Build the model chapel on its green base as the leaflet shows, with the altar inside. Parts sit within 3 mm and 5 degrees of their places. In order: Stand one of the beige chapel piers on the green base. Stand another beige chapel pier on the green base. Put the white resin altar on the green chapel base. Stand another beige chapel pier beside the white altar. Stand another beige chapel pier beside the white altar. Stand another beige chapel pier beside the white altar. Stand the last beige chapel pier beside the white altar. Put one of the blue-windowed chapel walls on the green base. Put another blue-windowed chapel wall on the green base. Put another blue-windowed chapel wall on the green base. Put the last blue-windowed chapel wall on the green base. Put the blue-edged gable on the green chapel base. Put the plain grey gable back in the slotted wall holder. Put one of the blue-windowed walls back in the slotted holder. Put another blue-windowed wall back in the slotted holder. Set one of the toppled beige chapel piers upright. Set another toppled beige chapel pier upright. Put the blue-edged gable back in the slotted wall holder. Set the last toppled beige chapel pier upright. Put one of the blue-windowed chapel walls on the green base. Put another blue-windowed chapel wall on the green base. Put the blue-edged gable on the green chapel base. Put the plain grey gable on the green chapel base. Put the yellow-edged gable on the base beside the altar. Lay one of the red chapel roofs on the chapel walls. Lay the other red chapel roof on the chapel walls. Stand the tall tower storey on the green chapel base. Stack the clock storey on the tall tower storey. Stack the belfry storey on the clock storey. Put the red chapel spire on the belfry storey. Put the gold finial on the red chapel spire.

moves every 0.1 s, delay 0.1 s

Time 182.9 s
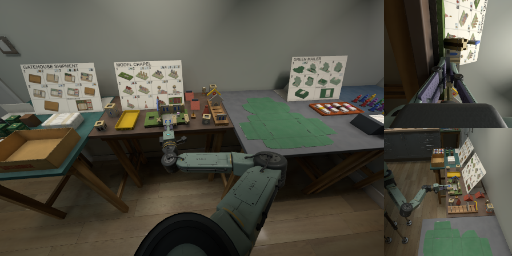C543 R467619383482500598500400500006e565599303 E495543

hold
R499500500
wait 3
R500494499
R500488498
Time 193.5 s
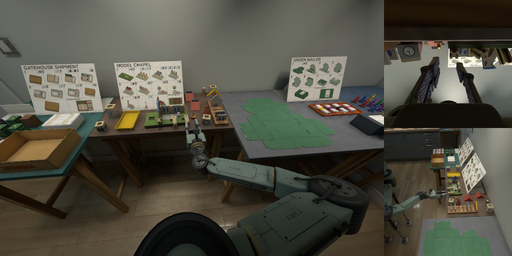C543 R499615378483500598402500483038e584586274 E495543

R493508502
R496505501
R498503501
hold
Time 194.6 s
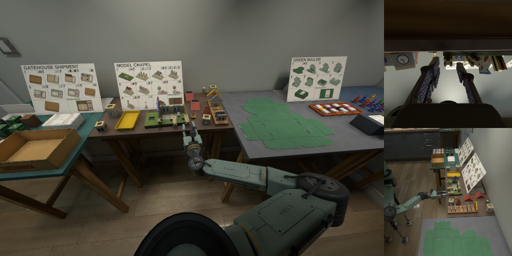C543 R496619379483500598402500483038e582590278 E495543

R497500515
R498500514
R498500512
R498500508
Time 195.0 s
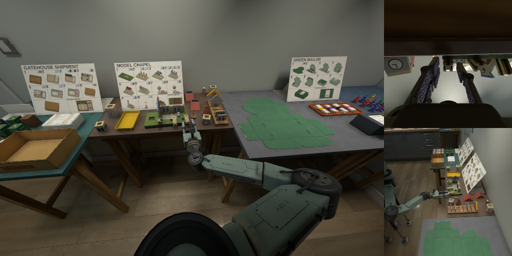C543 R495619385481500598402500481038e580590282 E495543

R499500504
hold
hold
R500500500500500500462
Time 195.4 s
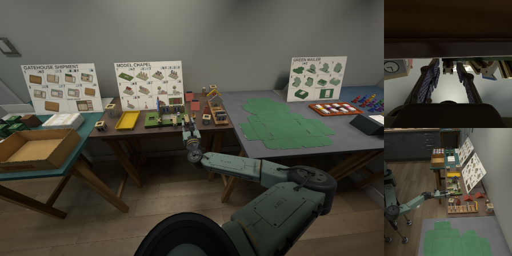C543 R494619388481500598402500481038e579590284 E495543

hold
hold
hold
hold
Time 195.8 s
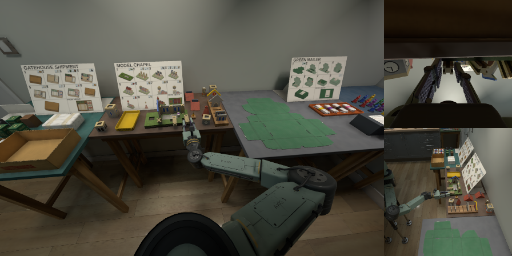C543 R495619388481500598402500481024e579590284 E495543

hold
hold
hold
R500494499
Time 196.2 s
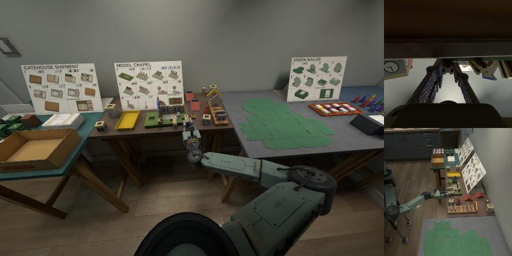C543 R495619388481500598402500481021e579590284 E495543

R500488498
R500484499498500500500
R500483501496500499500
R499485503490500498500
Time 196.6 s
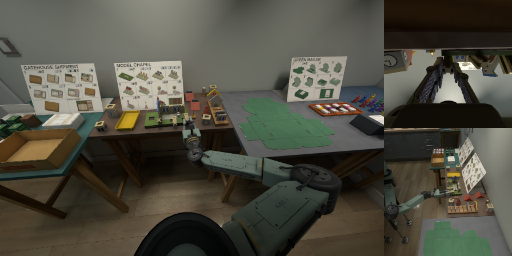C543 R495616387482501598402500482021e580586283 E495543

R499488504485500497500
R498488504482500497500
R497488505481501497500
R497487505480501497500e479436502
